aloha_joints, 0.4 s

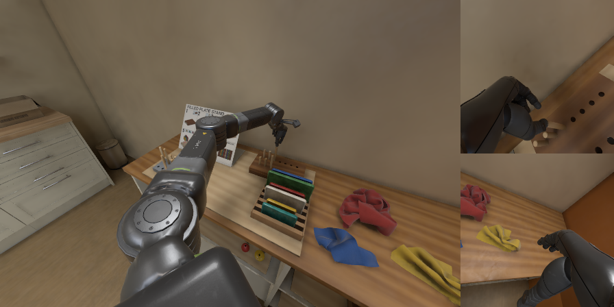R joints 111 49 -92 109 -106 79 -119, 504 -189 312, 0 0 -100, 100 0 0, 96, tips 15 -12 123, 21 106 124, 4 106 125, -13 107 122, -28 104 102. L joints 86 57 -86 53 76 -53 20, 617 548 164, 0 0 -100, -94 -34 0, 10, tips 15 -29 125, 16 -64 125, 7 -43 74, -10 -40 66, -22 -39 60. Torso joints 325. Base. Head 60 36. Camera 48 77 612, 40 70 -59, 86 -51 -2
[1.505, 0.992, -1.497, 0.930, 1.318, -0.931, 0.354, 0.10, 0.015, -0.029, 0.125, 0.016, -0.064, 0.125, 0.007, -0.043, 0.074, -0.010, -0.040, 0.066, -0.022, -0.039, 0.060, 1.934, 0.851, -1.613, 1.894, -1.847, 1.383, -2.069, 1.00, 0.015, -0.012, 0.123, 0.021, 0.106, 0.124, 0.004, 0.106, 0.125, -0.013, 0.107, 0.122, -0.028, 0.104, 0.102, 0.325, 0.000, 0.000, 0.000, 1.041, 0.625]

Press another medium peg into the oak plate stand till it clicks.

[1.451, 0.996, -1.495, 0.932, 1.312, -0.880, 0.367, 0.11, 0.015, -0.028, 0.125, 0.015, -0.064, 0.125, 0.007, -0.043, 0.074, -0.010, -0.040, 0.066, -0.021, -0.039, 0.059, 1.933, 0.848, -1.613, 1.889, -1.847, 1.382, -2.070, 1.00, 0.015, -0.012, 0.123, 0.021, 0.106, 0.124, 0.004, 0.106, 0.125, -0.013, 0.107, 0.122, -0.028, 0.104, 0.102, 0.325, 0.000, 0.000, 0.000, 1.041, 0.625]
